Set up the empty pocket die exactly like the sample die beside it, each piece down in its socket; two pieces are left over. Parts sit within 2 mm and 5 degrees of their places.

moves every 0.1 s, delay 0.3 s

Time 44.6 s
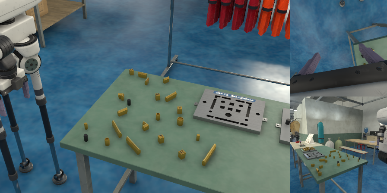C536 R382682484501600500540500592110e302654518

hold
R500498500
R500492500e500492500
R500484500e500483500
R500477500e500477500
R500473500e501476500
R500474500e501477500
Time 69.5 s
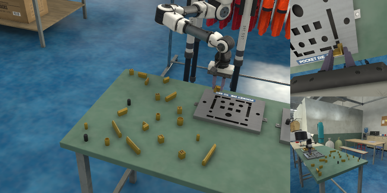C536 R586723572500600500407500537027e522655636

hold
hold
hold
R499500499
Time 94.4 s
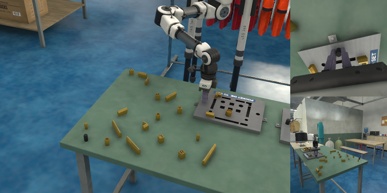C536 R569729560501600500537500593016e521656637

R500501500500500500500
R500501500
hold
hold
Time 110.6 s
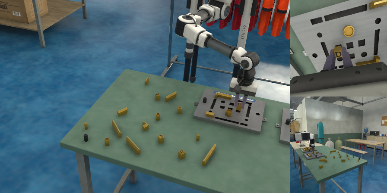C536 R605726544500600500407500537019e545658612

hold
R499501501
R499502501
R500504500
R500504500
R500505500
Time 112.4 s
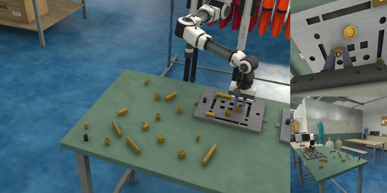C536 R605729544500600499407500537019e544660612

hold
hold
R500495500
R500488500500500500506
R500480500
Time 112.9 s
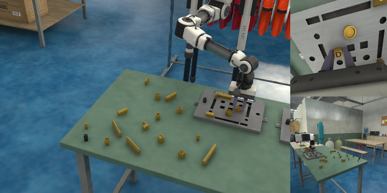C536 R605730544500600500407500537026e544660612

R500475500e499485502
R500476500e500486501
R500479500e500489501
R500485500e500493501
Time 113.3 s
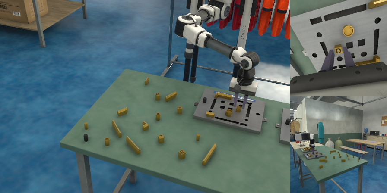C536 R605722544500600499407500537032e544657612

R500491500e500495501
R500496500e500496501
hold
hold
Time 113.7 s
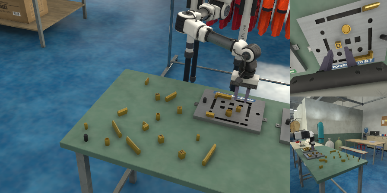C536 R605715544500600500407500537032e544653612

hold
B504500499
B514499496
B529498492
R499502498 B544498488
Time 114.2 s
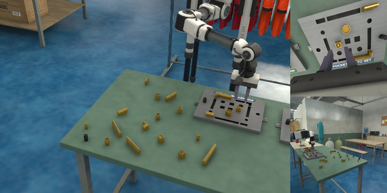C536 R605715544500600500407500537032e544652612

B554497485
B558497483
B557497483
B552497485
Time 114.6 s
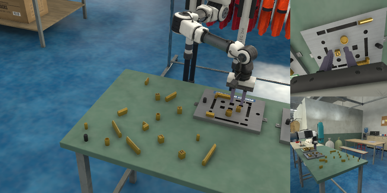C536 R594715531500600499408500540032e534652599

B542497488
B528498492
B512499497
hold
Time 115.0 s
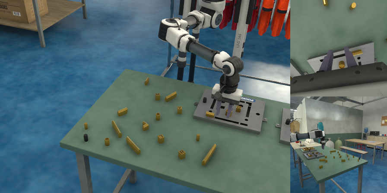C536 R576715510500600500410500544032e519652582

hold
hold
hold
hold
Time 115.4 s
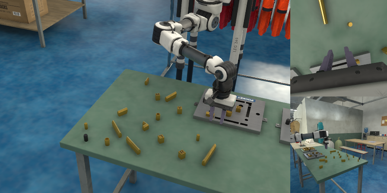C536 R572715506500600500411500545032e517652579

hold
R498500493
R494502484500501500500
R491504473500503500500
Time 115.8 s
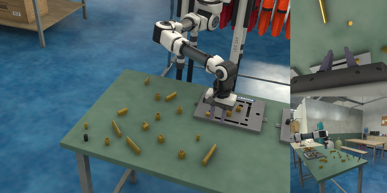C536 R572715506500600500411500545032e517652580

R487505464500503500500
R485507456500503500500e528506480
R483510452500504500500e536509476
R485512457499504501500e537511477
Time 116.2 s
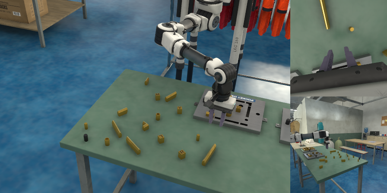C536 R569716498500600500412500547032e523655575

R489514466499503501500e535511481
R493514478
R496512489
R498507496
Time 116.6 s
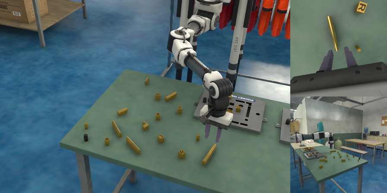C536 R563721480500600501414500551032e539659565

R499503498
hold
R500500500
hold
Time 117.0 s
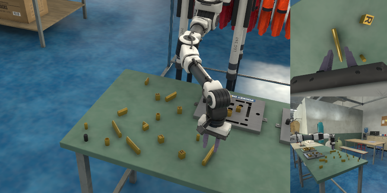C536 R562725475500600500415500552032e542662564

R500500500
R500503499500501499500
R500508498
R499512498500501500500
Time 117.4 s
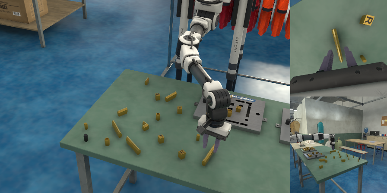C536 R562725475499600500415500552032e542662564

R500514499
R500513500
R500510500500500500468
R500506500
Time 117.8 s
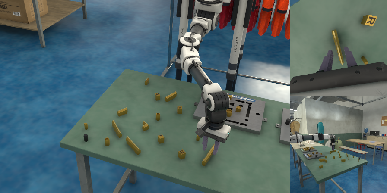C536 R561729475500600500415500553032e543664563

hold
R500501500
hold
hold
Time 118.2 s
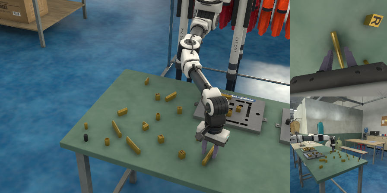C536 R561732475500600500415500553032e543666563

hold
hold
R500494500
R501487500
R502475503500503500500
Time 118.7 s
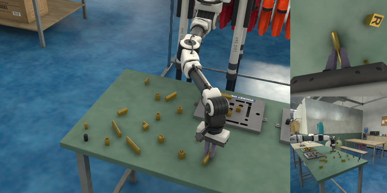C536 R561732475500600500415500553012e543666563

R505466510500507500500e486479506
R512465523500517500500e473476513
R518471536500527500500e464478520
R522481543500533500500e466482520
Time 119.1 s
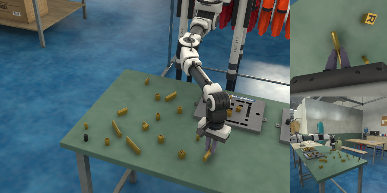C536 R562723476500600500418500557012e540661565

R524490545501534499500e471487520
R525496546501534499500e477489517
R525498545501535499500e481491515
R525500545501535500500e484491514
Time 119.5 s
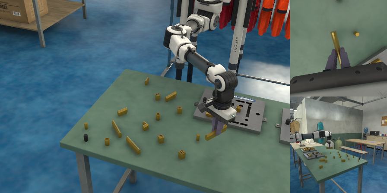C536 R571715493500600499450501587012e526653573

R524501545501535500500e487491512
R522504542501532500500e489495510
R520506536500528499500e493496507
R517509529500523499500e496498504
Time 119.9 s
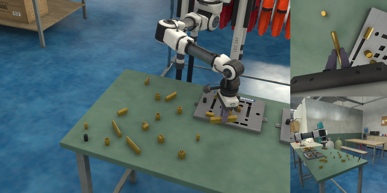C536 R581715512500600500499500600012e519649579

R512511522501517500500e498500502
R507511513501510500500
R503509505
R501504501500501500500
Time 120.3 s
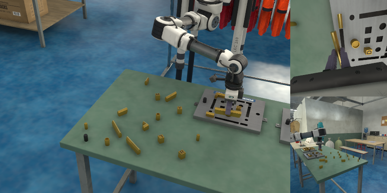C536 R588719525500600500533500594012e517648581

hold
hold
hold
R501501499499500499500
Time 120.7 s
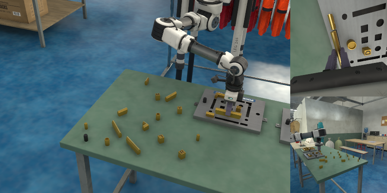C536 R589721526500600500537500593012e517649581

R501502499
R500505500
R500507500
R500508500
R500507500
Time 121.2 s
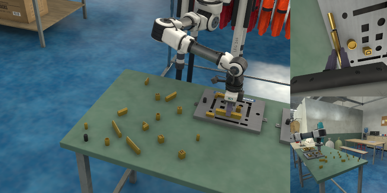C536 R589723526501600499537500593012e516650581

R500504500
hold
hold
hold
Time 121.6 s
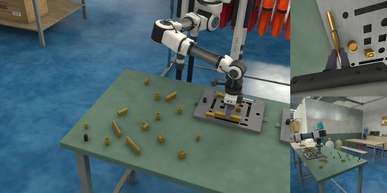C536 R589726526501600499537500593012e516652580

hold
R500500500
R499501501
R499502501
R499503500
R500504500
R500504500
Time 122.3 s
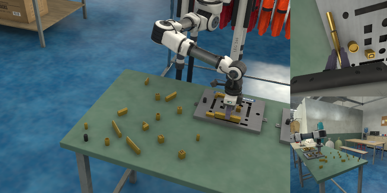C536 R589727526501600499537500593012e516652581

R500504500
R500505500
R500504500
hold
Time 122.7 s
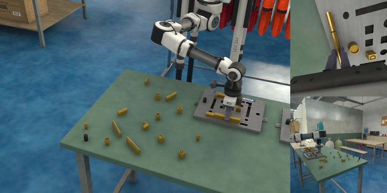C536 R588728526501600499537500593012e516654581

R500500500500500500500
hold
hold
R500501500500500500510
R500501500500500500506
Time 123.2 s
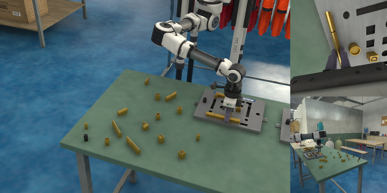C536 R588729526500600500537500593012e516654580

hold
hold
hold
hold
hold
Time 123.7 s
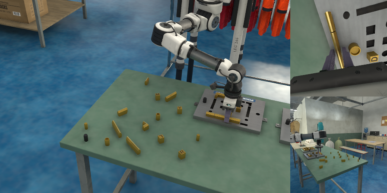C536 R588730526500600500537500593018e516654580

hold
R500492500e500492501
R498484500500500500514e498489503
R489477499500502500500e494486508
R477475498500504500500
R460480495500508500500
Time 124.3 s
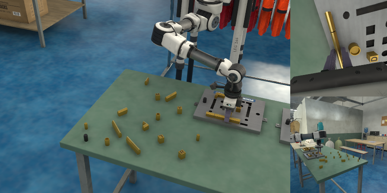C536 R588727526500600500537500593018e516652581

R445487494500510500500e476494527
R438494492500511500500e477495528
R437498492500512500500e479499527
R438501493500512500500e482503524
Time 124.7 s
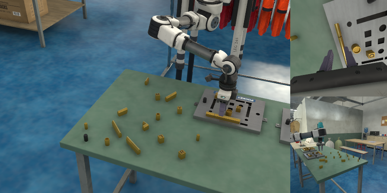C536 R576719525500600500545500589032e509648589

R437500493500512500500e485502522
R437500493500512500500e488503518
R437500492500512501500e490503516
R437500492500512501500e493503511
